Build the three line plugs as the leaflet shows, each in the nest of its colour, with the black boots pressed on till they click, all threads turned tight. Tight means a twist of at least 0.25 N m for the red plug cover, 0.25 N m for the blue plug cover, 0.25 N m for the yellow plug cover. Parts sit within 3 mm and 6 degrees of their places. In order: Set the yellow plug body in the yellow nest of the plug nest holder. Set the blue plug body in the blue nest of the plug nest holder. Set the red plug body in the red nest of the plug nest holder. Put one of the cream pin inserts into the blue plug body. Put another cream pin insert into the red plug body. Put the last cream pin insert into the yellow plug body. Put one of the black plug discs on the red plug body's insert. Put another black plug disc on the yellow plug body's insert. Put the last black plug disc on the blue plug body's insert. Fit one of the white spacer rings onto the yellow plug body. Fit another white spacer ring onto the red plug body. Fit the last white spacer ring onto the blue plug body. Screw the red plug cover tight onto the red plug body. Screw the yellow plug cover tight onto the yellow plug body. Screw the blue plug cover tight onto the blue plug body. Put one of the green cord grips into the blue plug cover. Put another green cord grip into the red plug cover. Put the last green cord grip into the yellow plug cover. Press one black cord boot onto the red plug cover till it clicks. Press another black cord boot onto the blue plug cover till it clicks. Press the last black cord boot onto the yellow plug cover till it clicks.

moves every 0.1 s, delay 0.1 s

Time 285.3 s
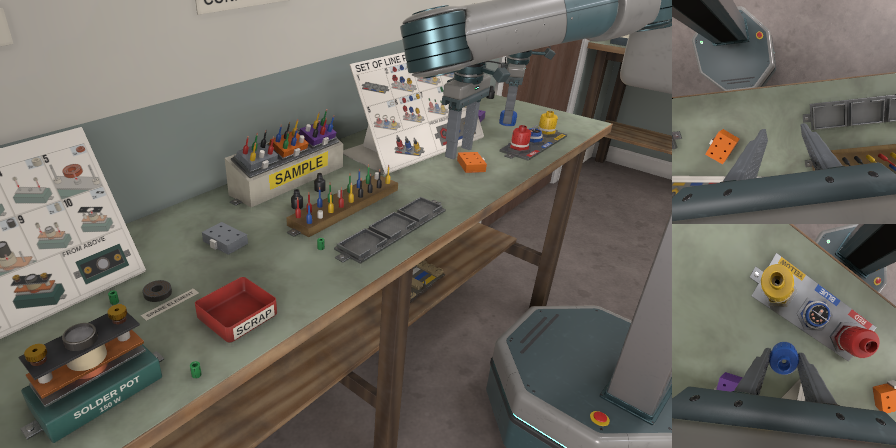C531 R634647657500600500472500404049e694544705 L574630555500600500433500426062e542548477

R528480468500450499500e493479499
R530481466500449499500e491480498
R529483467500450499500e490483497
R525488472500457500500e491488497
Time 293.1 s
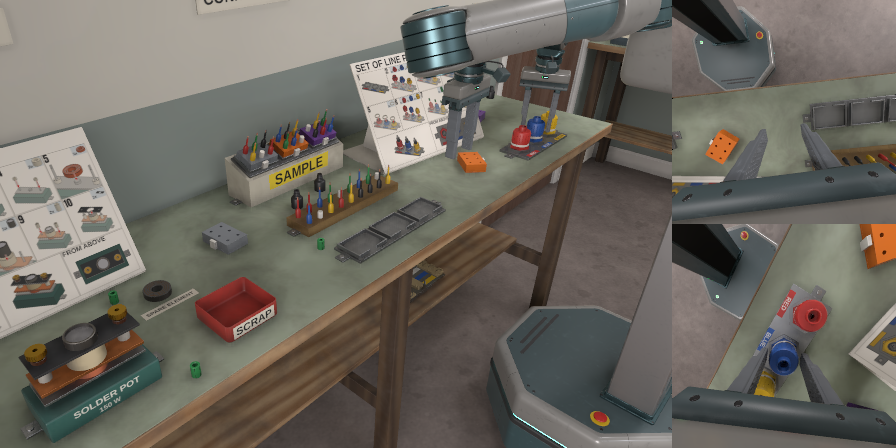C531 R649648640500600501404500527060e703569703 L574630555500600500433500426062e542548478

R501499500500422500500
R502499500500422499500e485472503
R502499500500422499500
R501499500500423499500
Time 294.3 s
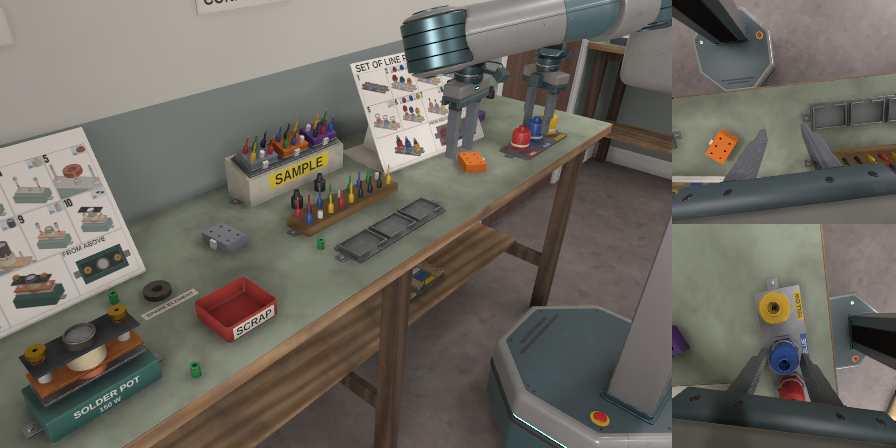C531 R649648639500600500546500411060e690544704 L574630555500600500433500426062e542548478

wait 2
R501500500
hold
R501500500500500500482
hold
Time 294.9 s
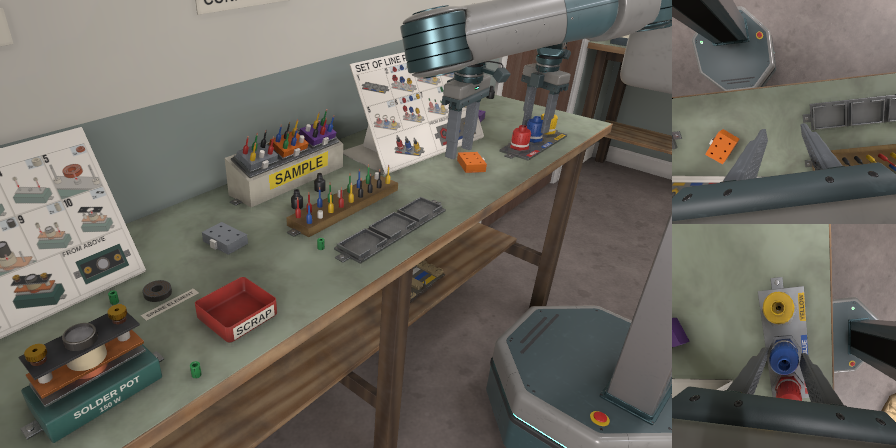C531 R649648640500600500552500415060e690544704 L574630555500600500433500426062e542548477

hold
hold
R501499500500509500500
R501499500500525500500
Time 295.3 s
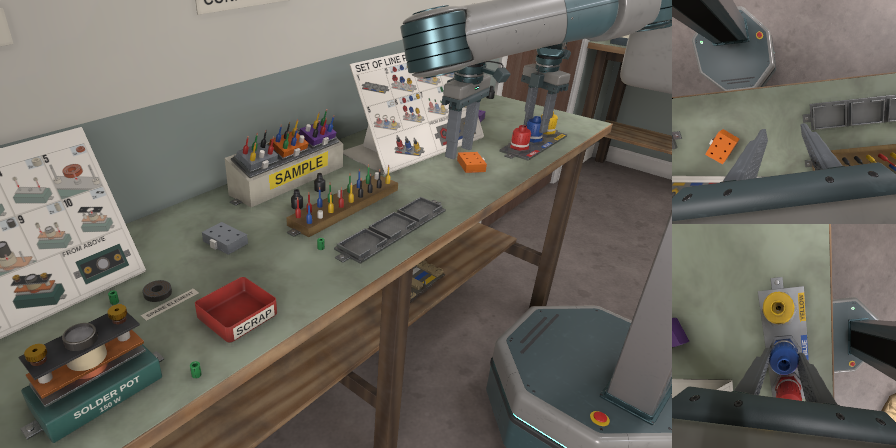C531 R649648640500600500552500415049e690544704 L574630555500600500433500426062e542548477

R501500500500544500504e509514502
R501500500500560500500
R501500500500571501500
R501500500500577501500
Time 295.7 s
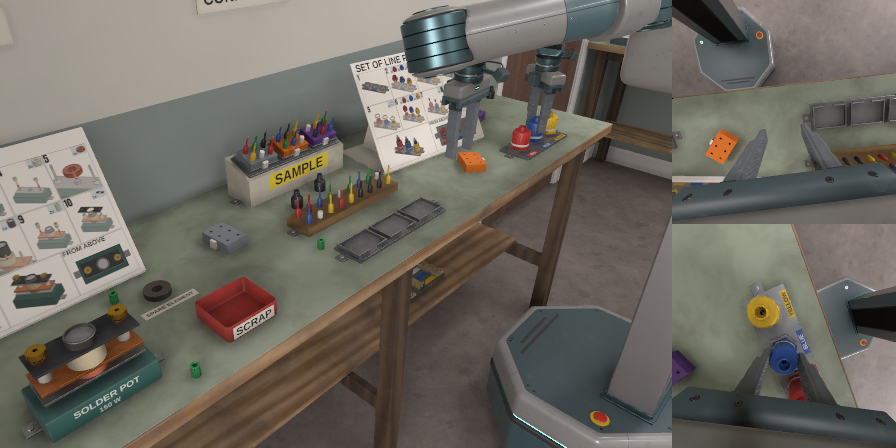C531 R649648640500600500515500401049e692547704 L574630555500600500433500426062e542548477

R501500500500579501500e517528500
R501500500500580500500
R501500500500580500500
R501500500500580500500
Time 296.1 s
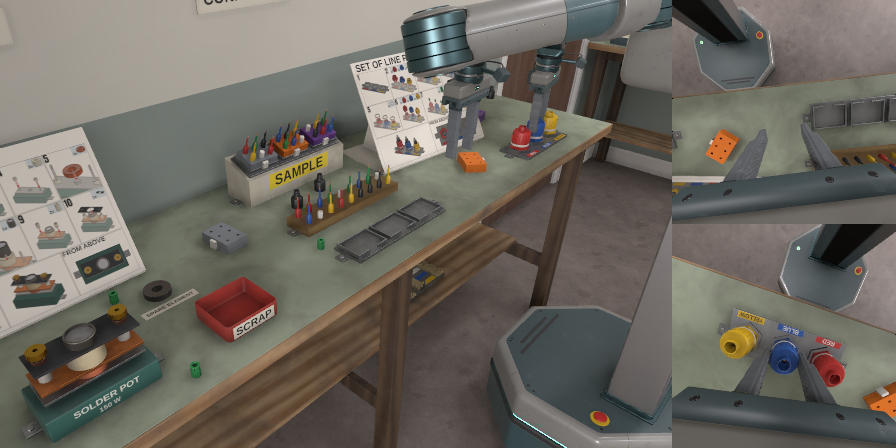C531 R649648640500600500444500417049e697557704 L574630555500600500433500426062e542548477

R501500500500580501500e516527497
R501500500500580501500
R501500499500580501500
R501500499500580501500e512526494
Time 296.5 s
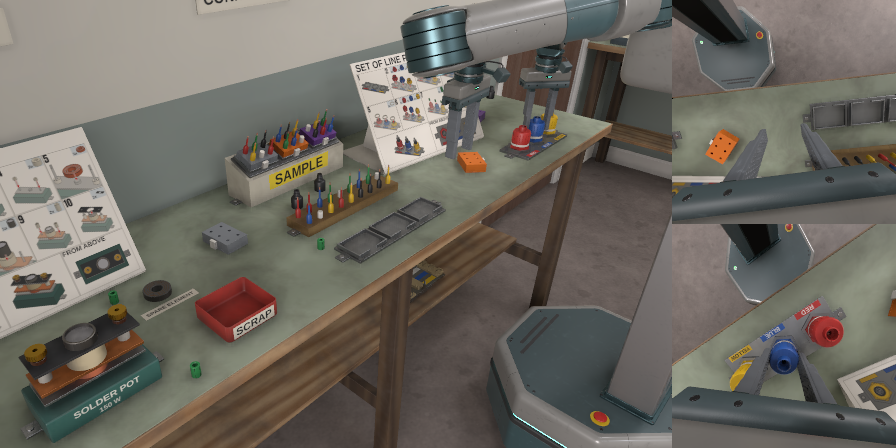C531 R649648640501600500400501503049e702566703 L574630555500600500433500426062e542548477

R501500500500580501500
R501500500500581501500
R501500500500581500500
R501500500500580500500e510526490
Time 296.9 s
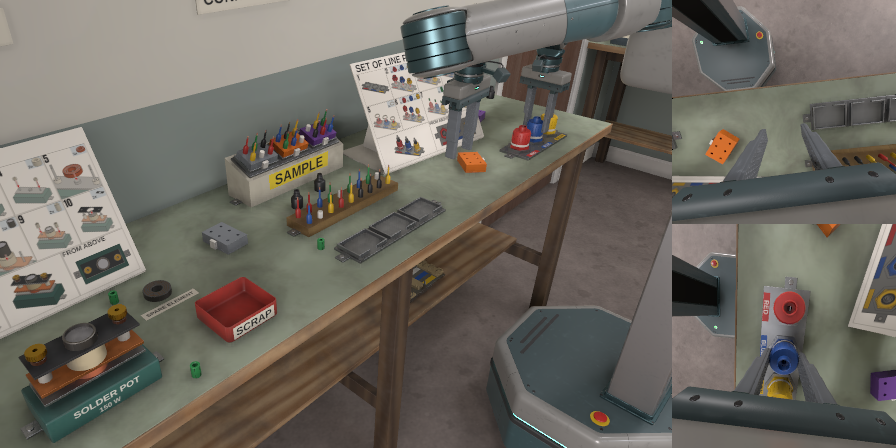C531 R649648640500600500440500580049e706574701 L574630555500600500433500426062e542548477

R501500500501580500500
R501500500501580500500
R501500500501580500500e509526488
R501500500501580501500
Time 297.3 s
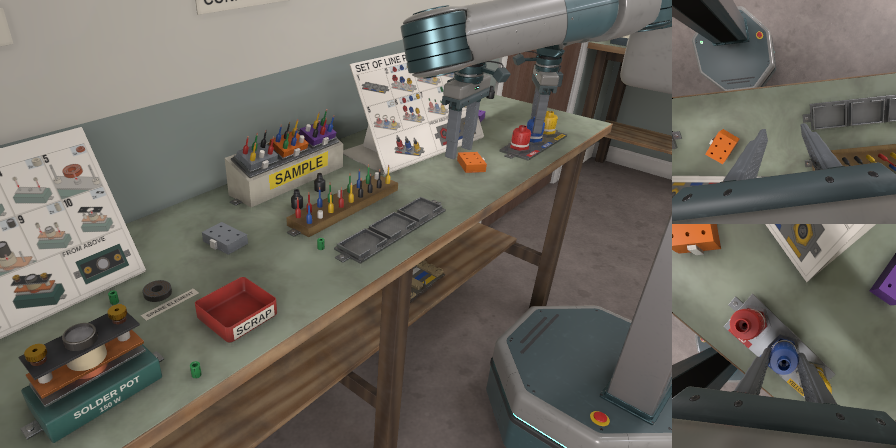C531 R649648640500600500514500599049e710583698 L574630555500600500433500426062e542548477

R501500500501580501500
R501500500500580501500e509527485
R501500500500576500500e505517491
R501500500500568500500e502509495
